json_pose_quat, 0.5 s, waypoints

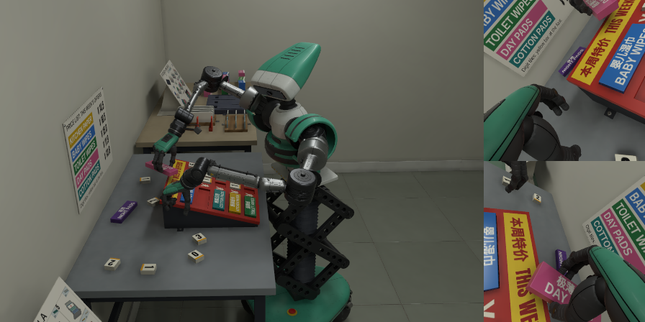R 563 -79 171, 11 -4 -99, 87 49 8, 42, tips 15 17 124, 24 74 125, 7 73 126, -10 43 56, -22 41 51. L 584 206 132, 7 -4 -100, -65 76 -7, 57, tips 15 -11 124, 24 -83 125, 6 -82 126, -10 -40 66, -22 -39 60. Base. Camera 866 1667 967, -31 -86 -41, -94 35 -2
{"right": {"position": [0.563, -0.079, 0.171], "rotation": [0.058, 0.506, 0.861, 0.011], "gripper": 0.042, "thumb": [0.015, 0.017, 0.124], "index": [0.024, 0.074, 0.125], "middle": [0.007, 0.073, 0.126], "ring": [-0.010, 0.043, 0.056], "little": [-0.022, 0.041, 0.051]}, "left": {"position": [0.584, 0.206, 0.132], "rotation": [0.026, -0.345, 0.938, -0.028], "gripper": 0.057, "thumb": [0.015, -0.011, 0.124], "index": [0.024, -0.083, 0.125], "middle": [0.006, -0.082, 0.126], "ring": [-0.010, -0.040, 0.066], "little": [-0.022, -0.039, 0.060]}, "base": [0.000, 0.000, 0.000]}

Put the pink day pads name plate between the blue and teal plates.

{"right": {"position": [0.487, 0.034, 0.155], "rotation": [0.089, 0.711, 0.696, 0.046], "gripper": 0.026, "thumb": [0.015, 0.031, 0.122], "index": [0.024, 0.068, 0.124], "middle": [0.006, 0.066, 0.124], "ring": [-0.010, 0.042, 0.056], "little": [-0.021, 0.041, 0.051]}, "left": {"position": [0.676, 0.305, 0.085], "rotation": [0.003, -0.511, 0.859, -0.004], "middle": [0.006, -0.082, 0.125], "little": [-0.021, -0.039, 0.059]}}
